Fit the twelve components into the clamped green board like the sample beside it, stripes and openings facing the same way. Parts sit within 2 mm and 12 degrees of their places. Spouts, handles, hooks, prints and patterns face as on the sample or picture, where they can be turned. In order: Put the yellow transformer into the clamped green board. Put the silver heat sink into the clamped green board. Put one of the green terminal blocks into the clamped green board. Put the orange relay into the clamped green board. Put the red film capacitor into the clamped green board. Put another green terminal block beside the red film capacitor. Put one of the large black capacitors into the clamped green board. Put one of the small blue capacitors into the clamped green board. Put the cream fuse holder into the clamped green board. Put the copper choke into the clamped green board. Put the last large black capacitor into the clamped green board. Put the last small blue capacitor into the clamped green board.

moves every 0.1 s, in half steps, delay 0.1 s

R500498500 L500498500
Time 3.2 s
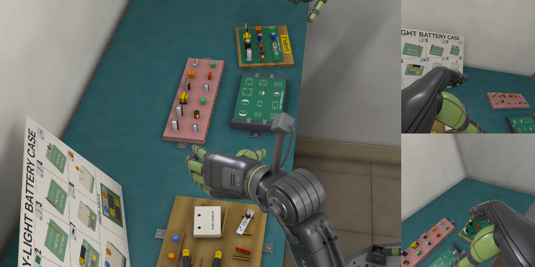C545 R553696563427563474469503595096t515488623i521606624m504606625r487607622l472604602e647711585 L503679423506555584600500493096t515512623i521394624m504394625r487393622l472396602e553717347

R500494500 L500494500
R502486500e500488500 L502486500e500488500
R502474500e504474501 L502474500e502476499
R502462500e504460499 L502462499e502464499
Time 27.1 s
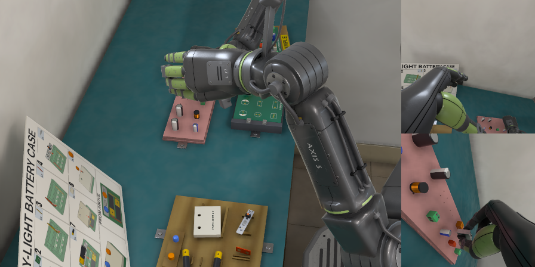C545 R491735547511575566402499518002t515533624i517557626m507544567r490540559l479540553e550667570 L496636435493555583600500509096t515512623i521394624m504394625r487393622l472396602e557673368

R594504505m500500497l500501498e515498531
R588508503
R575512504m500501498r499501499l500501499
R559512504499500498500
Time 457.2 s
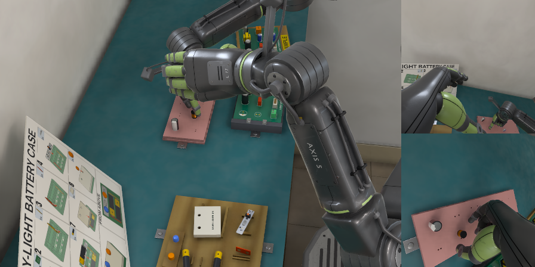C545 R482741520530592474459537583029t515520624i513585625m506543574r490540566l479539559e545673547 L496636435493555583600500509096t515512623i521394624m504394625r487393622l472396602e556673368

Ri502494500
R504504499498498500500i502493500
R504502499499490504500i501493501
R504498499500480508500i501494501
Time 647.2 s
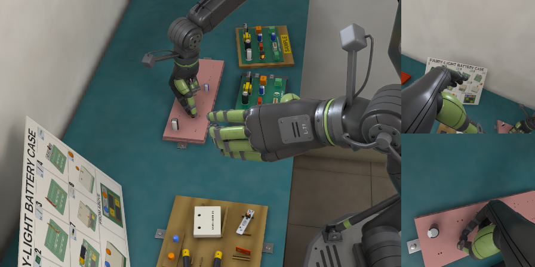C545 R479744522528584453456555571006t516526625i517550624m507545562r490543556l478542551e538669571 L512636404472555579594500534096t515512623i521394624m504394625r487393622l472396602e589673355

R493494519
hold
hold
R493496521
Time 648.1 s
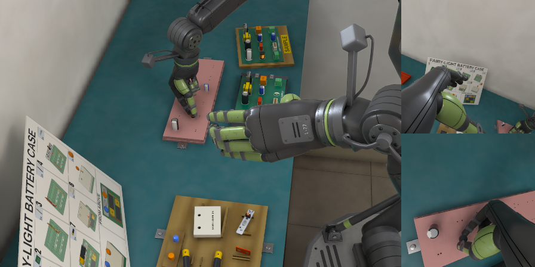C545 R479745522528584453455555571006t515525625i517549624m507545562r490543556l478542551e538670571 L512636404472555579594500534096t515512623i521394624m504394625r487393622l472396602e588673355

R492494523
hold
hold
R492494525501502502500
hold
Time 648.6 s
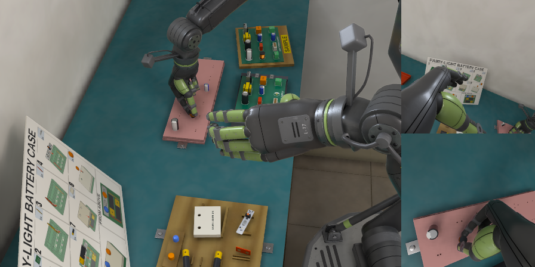C545 R479745523528584453456555571007t514524625i518547623m507545562r490543556l478542551e538670571 L512636404472555579594500534096t515512623i521394624m504394625r487393622l472396602e588673355

R489492526503502503500
hold
hold
hold
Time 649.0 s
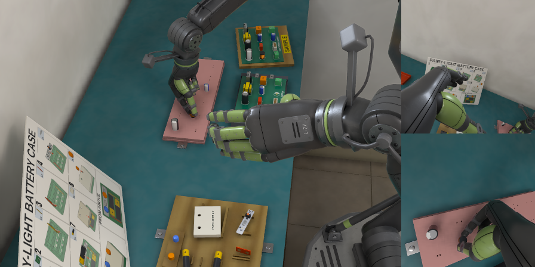C545 R479745523527585454455553572007t514524625i518547623m507545562r490543556l478542551e538670571 L512636404472555579594500534096t515512623i521394624m504394625r487393622l472396602e588673355

R489492526
hold
R487492526501504502500
hold
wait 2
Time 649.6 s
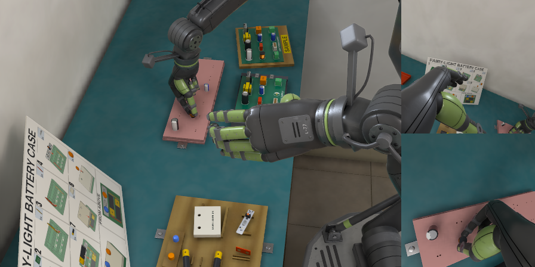C545 R479745523527585454455553572007t514523625i518546623m507545562r490543556l478542551e538670571 L512636404472555579594500534096t515512623i521394624m504394625r487393622l472396602e588673355

hold
hold
hold
hold
hold
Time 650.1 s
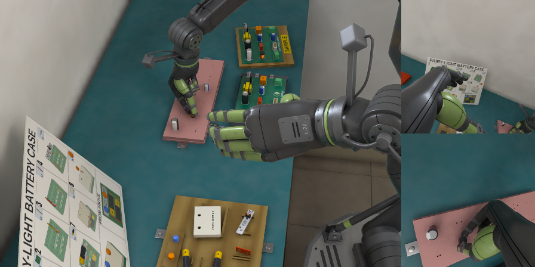C545 R479745523527585454455553572007t514523625i518546623m507545562r490543556l478542551e538670571 L512636404472555579594500534096t515512623i521394624m504394625r487393622l472396602e588673355

hold
hold
hold
hold
hold
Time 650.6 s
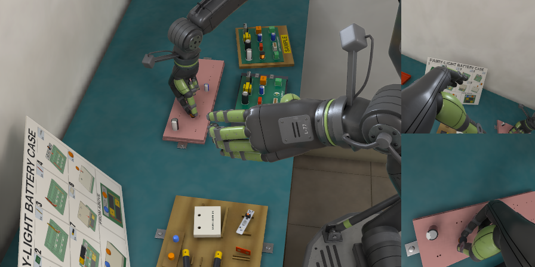C545 R479745523527585454455553572007t514523625i518546623m507545562r490543556l478542551e538670571 L512636404472555579594500534096t515512623i521394624m504394625r487393622l472396602e588673355

hold
hold
hold
hold
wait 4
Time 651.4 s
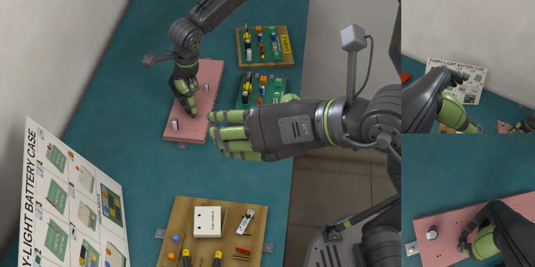C545 R479745523527585454455553572007t514523625i518546623m507545562r490543556l478542551e538670571 L512636404472555579594500534096t515512623i521394624m504394625r487393622l472396602e588673355

hold
hold
hold
hold
hold
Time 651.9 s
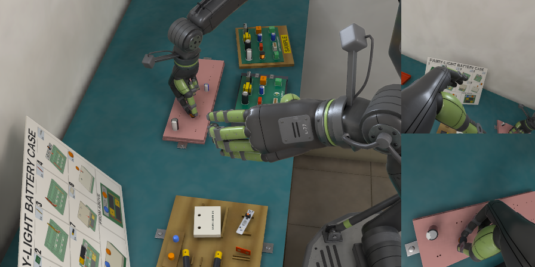C545 R479745523527585454455553572007t514523625i518546623m507545562r490543556l478542551e538670571 L512636404472555579594500534096t515512623i521394624m504394625r487393622l472396602e588673355

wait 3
R487492528
R486492530
R486492532
R485492533
hold
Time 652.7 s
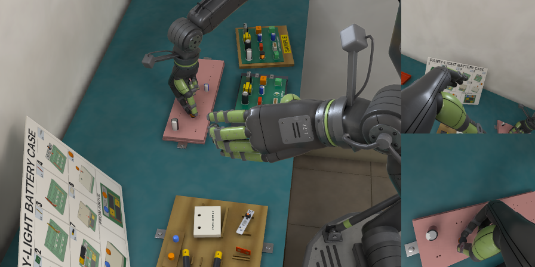C545 R479745523527585454455553572008t514522626i518545623m507545562r490543556l478542551e538670571 L512636404472555579594500534096t515512623i521394624m504394625r487393622l472396602e588673355

hold
R486492532
R485492533
R483492535
hold
Rt507552477i506475481
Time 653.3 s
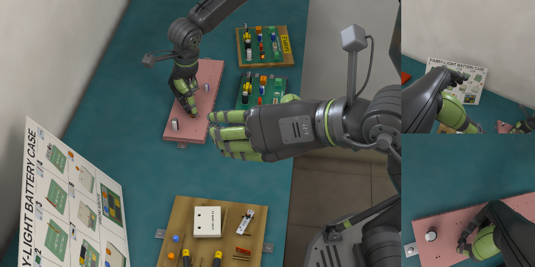C545 R478745523527585454455553572008t514520626i518543622m507545562r490543556l478542551e538670571 L512636404472555579594500534096t515512623i521394624m504394625r487393622l472396602e588673355

hold
hold
R483490535503504503500
hold
R483490535
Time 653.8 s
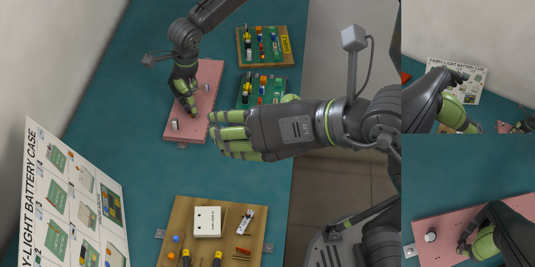C545 R478745524527585455455552572009t514519626i518542621m507545562r490543556l478542551e538670571 L512636404472554579594500534096t515512623i521394624m504394625r487393622l472396602e588673355

hold
hold
R483490537
hold
hold
R481490536
hold
hold
Ri505478483
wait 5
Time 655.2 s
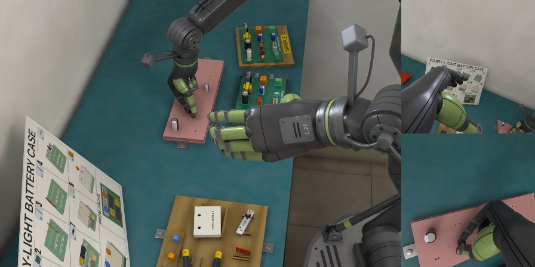C545 R478745524527585455454552572009t514519626i519541620m507545562r490543556l478542551e538670571 L513636404472554579594500534096t515512623i521394624m504394625r487393622l472396602e588673355

hold
hold
hold
hold
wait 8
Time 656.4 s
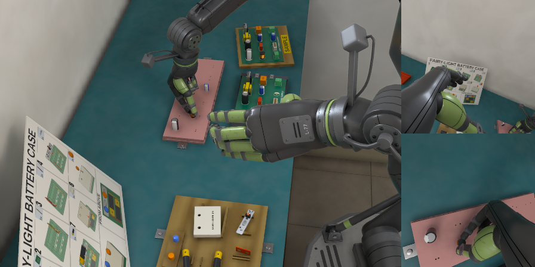C545 R478745524527585455454552572009t514518626i519541620m507545562r490543556l478542551e538670571 L513636404472554579594500534096t515512623i521394624m504394625r487393622l472396602e588673355

hold
hold
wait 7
R483492537500504500500
hold
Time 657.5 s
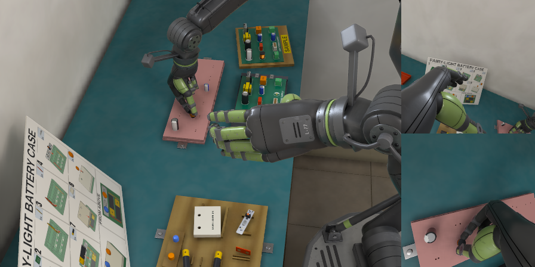C545 R478745524527585455455552572009t514518626i519541620m507545562r490543556l478542551e538670571 L513636404472554579594500534096t515512623i521394624m504394625r487393622l472396602e588673355

R483494537500504500500
hold
hold
hold
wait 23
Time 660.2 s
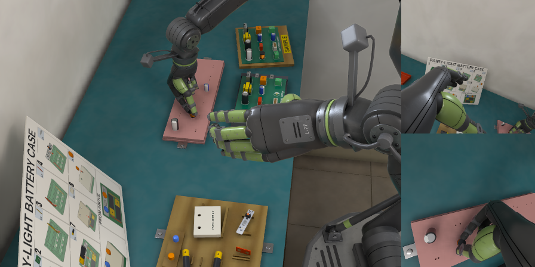C545 R478745524528584454455554571009t514518626i519540620m507545562r490543556l478542551e538670570 L513636404472554579594500534096t515512623i521394624m504394625r487393622l472396602e588673355

hold
hold
hold
hold
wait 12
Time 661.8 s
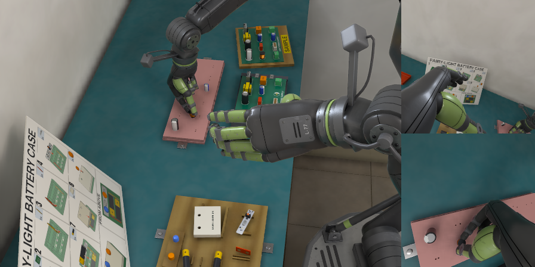C545 R478745524528584454455554571009t514518626i519540620m507545562r490543556l478542551e538670570 L513636404472554579594500534096t515512623i521394624m504394625r487393622l472396602e588673355

hold
hold
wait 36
R484492531
R487492528
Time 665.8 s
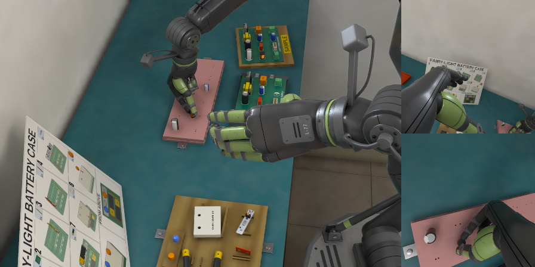C545 R478745524528584454455554572009t514518626i519540620m507545562r490543556l478542551e538670570 L513636404472554579594500534096t515512623i521394624m504394625r487393622l472396602e588673355

R488492524
R491492520
R491492520
hold
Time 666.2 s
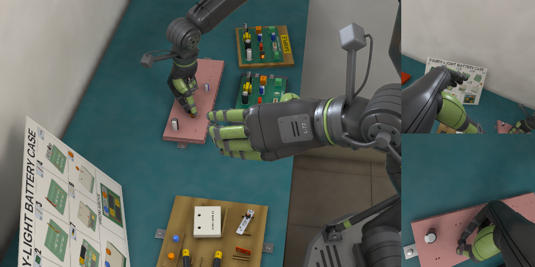C545 R478745524527585454455553572009t513519626i519541620m507545562r490543556l478542551e538670570 L512636404472555579594500534096t515512623i521394624m504394625r487393622l472396602e588673355

R491492520500502502500
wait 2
R491492518
R492492517
R495492513
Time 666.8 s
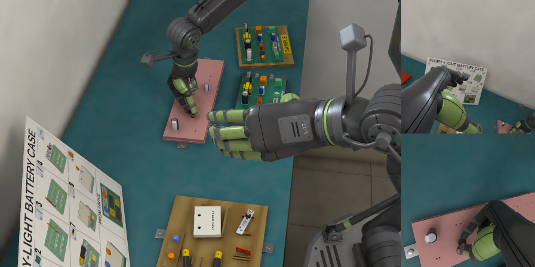C545 R478745523527585454455553572009t513520626i519541621m507545562r490543556l478542551e538670570 L512636404472555579594500534096t515512623i521394624m504394625r487393622l472396602e588673355

R495492511
hold
Ri506476482
hold
hold
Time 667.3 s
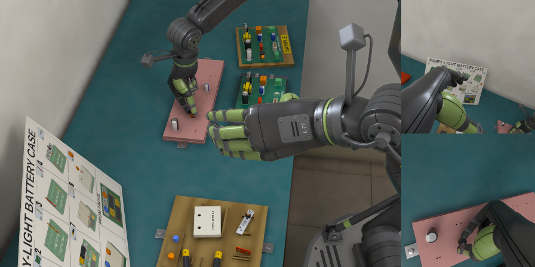C545 R478745523527585454456553572008t513521626i518543621m507545562r490543556l478542551e538670570 L512636404472555579594500534096t515512623i521394624m504394625r487393622l472396602e588673355

R498494508t503528493i503486492e498492500
R501496504500500500500t501500500i500499500e497492497
R501496502t500498500i500502500
R501496502500500500500t500496499i500504500
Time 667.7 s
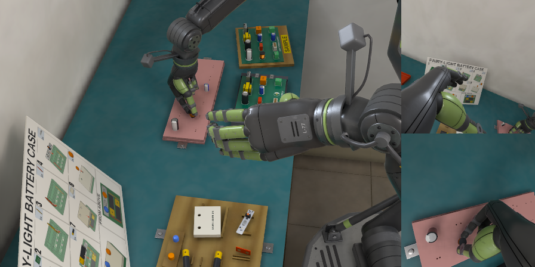C545 R478745523527585454456553572011t513519626i518543622m507545562r490543556l478542551e538669570 L512636404472555579594500534096t515512623i521394624m504394625r487393622l472396602e588673355

R502494499501500502500t500496499i498516502m500499503r500499502l500499501
R503490497505500503500t502495498i497526503m500500504r501497503l501497503
R503488495511500507500t502500499i497523503m500499508r500498506l501498505
R503486495516500510500t502504499i499516502r500499504
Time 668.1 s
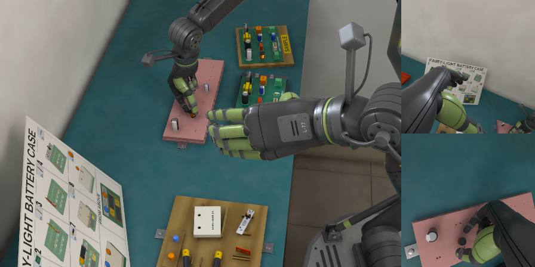C545 R478744523525586456455551573021t513514625i517557623m507544565r490541557l478540552e537668570 L512636404472555579594500534096t515512623i521394624m504394625r487393622l472396602e588673355

R504484493521500514500t501506500i499513502m500501504l500500502
R504482491523500514500i499510501m500500502r500501504l500500502
R504482491519500513500t500503501i499504501m500500503
R504484493516500510500t500502500i500499500
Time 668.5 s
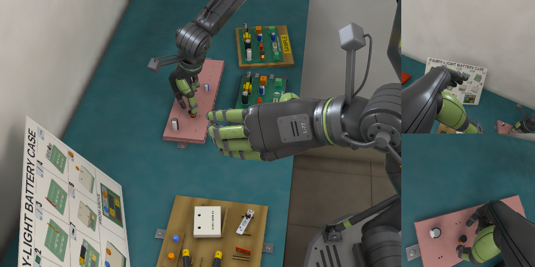C545 R478741521516594471451534580026t515519624i515576625m507544571r490541563l478539557e536665568 L512636404472555579594500534096t515512623i521394624m504394625r487393622l472396602e588673355

R503488497513500507500i500497500m500500502r500500502l501500502
R502492499507500506500r500499501
hold
Rl500500501
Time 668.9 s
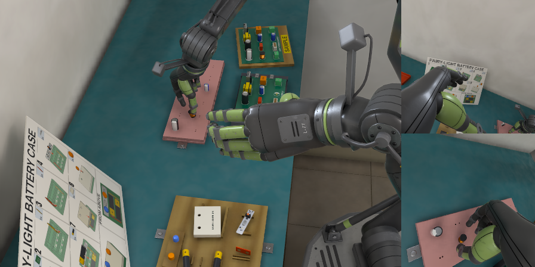C545 R478739520511597478449525583023t515521624i515574625m507544574r490541566l479539559e535662565 L512636404472555579594500534096t515512623i521394624m504394625r487393622l472396602e588673355

hold
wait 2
R502498500500492498500
R502498500499482498500
R500498502497468497500
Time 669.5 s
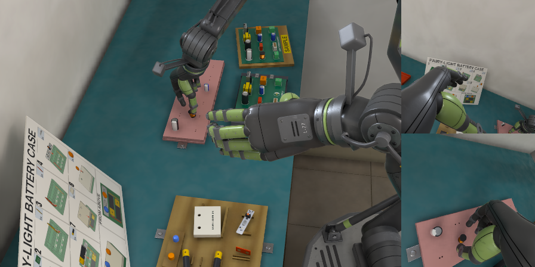C545 R478739521512597478448525582023t515521624i515573625m507544574r490540566l479539559e535662565 L512636404472555579594500534096t515512623i521394624m504394625r487393622l472396602e588673355

R500500502497456495500e503494511
R500500500496446493500
R500500500496442493500
R500500500495442495500
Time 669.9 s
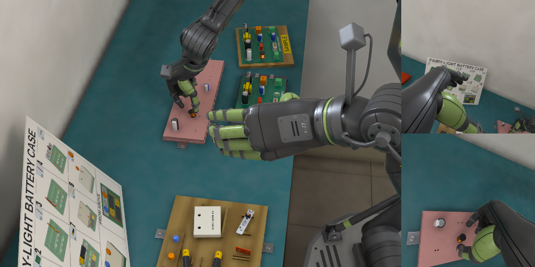C545 R478739520522596482427529562023t515521624i515573625m507544574r490540566l479539559e536662568 L512636404472555579594500534096t515512623i521394624m504394625r487393622l472396602e588673355

R500500500495444495500
R500500500495452495500
R502500500497462495500
R502498500499478498500
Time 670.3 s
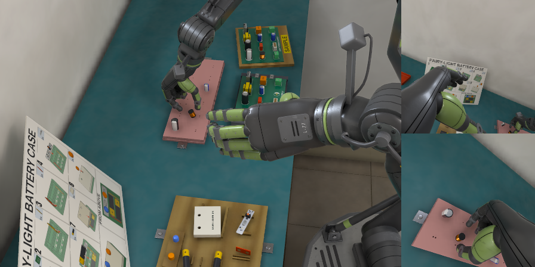C545 R478739520532594490410533527023t515521624i515573625m507544574r490540566l479539559e538663572 L512636404472555579594500534096t515512623i521394624m504394625r487393622l472396602e588673355

R502496500498492500500
Re499494498
hold
hold
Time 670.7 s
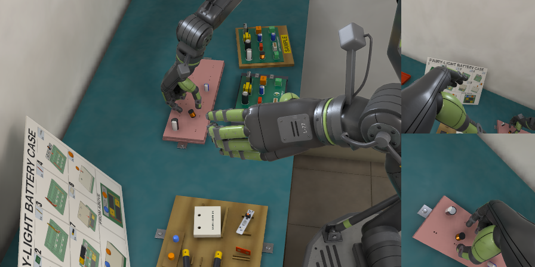C545 R478739520534594492408535518023t515521624i515573625m507544574r490540566l479539559e538663572 L512636404472555579594500534096t515512623i521394624m504394625r487393622l472396602e588673355

hold
R503504503t500504500i500495500
R506510501
R508516502t500504500i500495500
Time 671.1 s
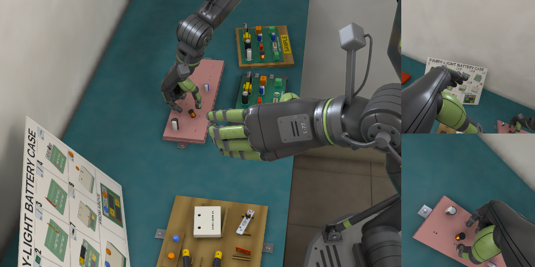C545 R478739520534594492408534518023t515521624i515573625m507544574r490540566l479539559e538663572 L512636404472555579594500534096t515512623i521394624m504394625r487393622l472396602e589673355

R508516500t500504500i500495500
R508514502i500495500
R506508501t500503500i500495500
Rt500504500i500496500
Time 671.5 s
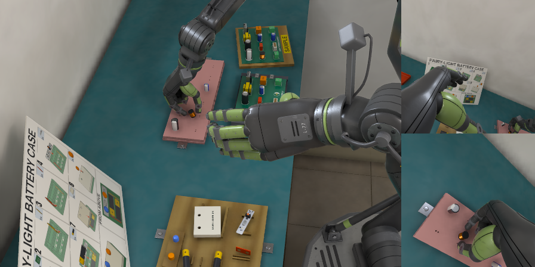C545 R479743520533594492408534518013t515526624i515565625m507544574r490540566l479539559e538664572 L512636404472555579594500534096t515512623i521394624m504394625r487393622l472396602e589673355

Ri500497500
R504504501t499504500i500497500
Rt499504500i500497501
Rt500504500i500503501
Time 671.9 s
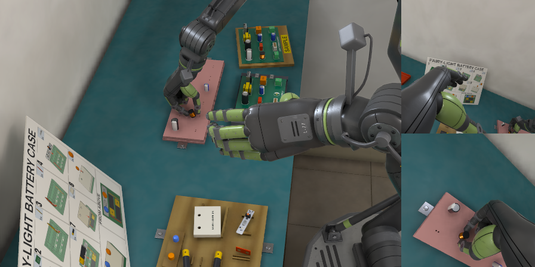C545 R480743520533594492408534518007t515530624i516560625m507544574r490540566l479539559e538665572 L512636404472555579594500534096t515512623i521394624m504394625r487393622l472396602e589673355

Rt501507498i501496498
Rt503522492i504481491m500500498r500500498l500500498
Rt505535483i507468482m500500497r500500497l501500497
R502500500500498500500t505537481i506466480m500500497
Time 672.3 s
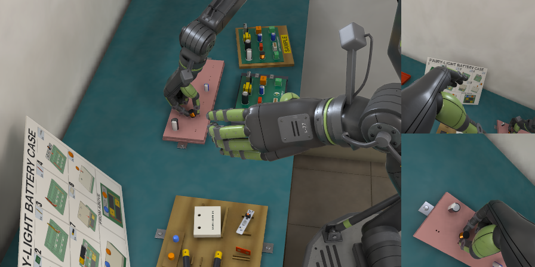C545 R480743520533594492408534518004t515532624i516558625m507544574r490540566l479539559e538665572 L512636404472555579594500534096t515512623i521394624m504394625r487393622l472396602e589673355

R502500500i505466479m500500497r500500497l501501497
Rt506537481i507466480m500500497r500500497
Rm500500497l500500498
Rm500500497r500500497l500500498
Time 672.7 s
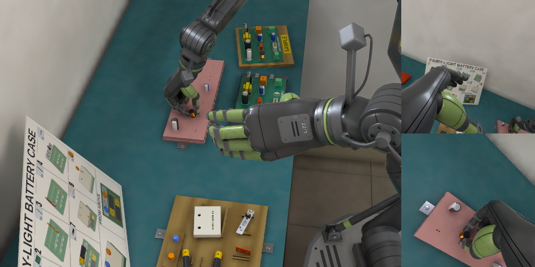C545 R480744520533594493408534517001t514534624i517557624m507544569r490540562l479540555e538665572 L512636404472555579594500534096t515512623i521394624m504394625r487393622l472396602e588673355

R501498502501500502500
R503496503501500504500t507537480m500500497r500501497l500501498
R503494503501500504500
R501492502501500504500m500500497r500501498l500501498
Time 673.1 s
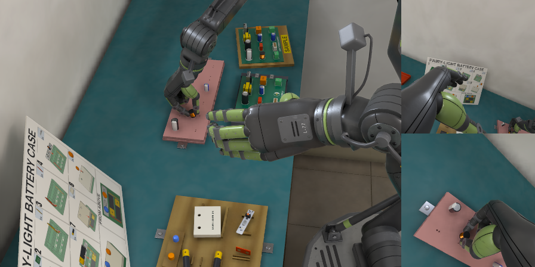C545 R480743520532594493407533517001t514534624i516557624m507544566r490540559l479540553e538665572 L512636404472555579594500534096t515512623i521394624m504394625r487393622l472396602e589673355

hold
hold
R499492504i508465479m500501499r499501499l500501499
R499490504
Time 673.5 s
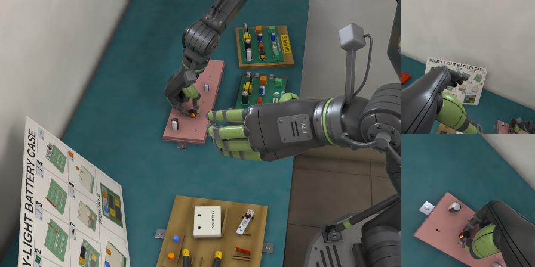C545 R480743520530595493407531517001t514534623i516557625m507544564r490541557l478541551e538664573 L512636404472555579594500534096t515512623i521394624m504394625r487393622l472396602e589673355

R499488504
R497486503
hold
hold
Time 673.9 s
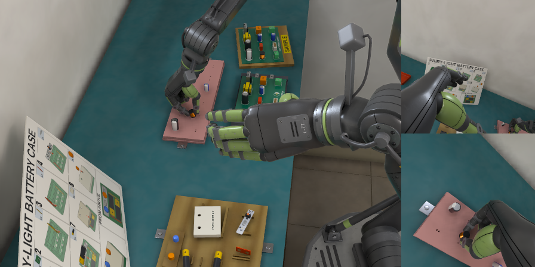C545 R480743520531595493407531517002t514534623i516557625m507545563r490542556l478542551e538664573 L512636404472555579594500534096t515512623i521394624m504394625r487393622l472396602e589673355

hold
R497484503t508536481r500501500
R495484503
R496482501
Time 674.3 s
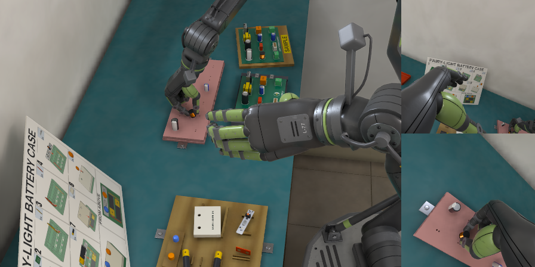C545 R480743520531595494407531517002t514535623i516557625m507545563r490542556l478542551e538664573 L512636404472555579594500534096t515512623i521394624m504394625r487393622l472396602e589673355

R496482501
hold
hold
hold
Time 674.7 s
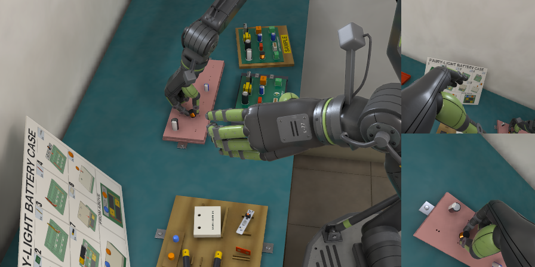C545 R480743520531595494407532517002t514535623i516557625m507545563r490543556l478542551e538664573 L512636404472555579594500534096t515512623i521394624m504394625r487393622l472396602e589673355

hold
R493482502
R493480502500502500500
hold
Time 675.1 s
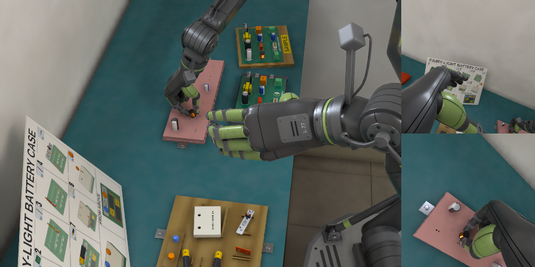C545 R480743520531595494407532517002t515534624i516557625m507545563r490543556l478542551e538664573 L512636404472555579594500534096t515512623i521394624m504394625r487393622l472396602e589673355

hold
hold
R491480502
R491480502498500501500
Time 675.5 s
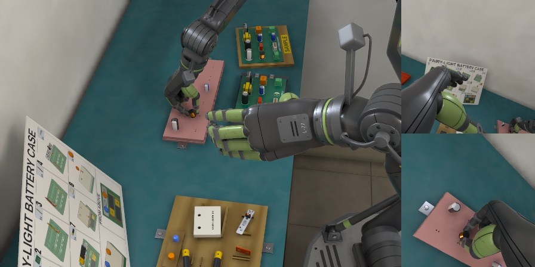C545 R480743520532595494407532518002t515534624i516557625m507545563r490543556l478542551e538664573 L512636404472555579594500534096t515512623i521394624m504394625r487393622l472396602e589673355

Rt506537481
hold
hold
hold
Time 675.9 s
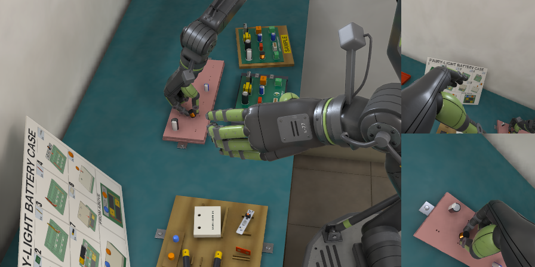C545 R480743520532594493407533517002t514534624i516557625m507545563r490543556l478542551e538664573 L512636404472555579594500534096t515512623i521394624m504394625r487393622l472396602e589673355

hold
hold
hold
hold
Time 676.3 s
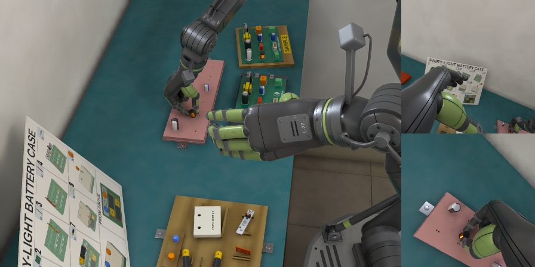C545 R480743520532594493407533517002t514534624i516557625m507545563r490543556l478542551e538664573 L512636404472555579594500534096t515512623i521394624m504394625r487393622l472396602e589673355

hold
hold
hold
hold
